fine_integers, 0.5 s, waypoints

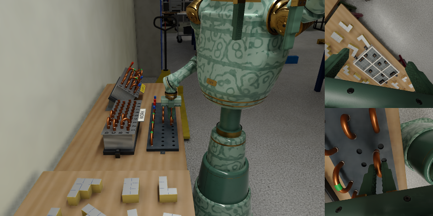R 155 -292 77, 0 0 -100, -84 54 -1, 12. L 413 414 636, 0 0 -100, -1 100 0, 110. Base. Camera 848 739 727, -47 -77 -43, -85 53 -2
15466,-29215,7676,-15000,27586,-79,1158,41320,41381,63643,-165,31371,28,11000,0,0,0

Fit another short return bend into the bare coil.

26453,-33881,15990,-15012,27596,-58,0,41386,41357,63630,-164,31377,28,11000,-3,0,0
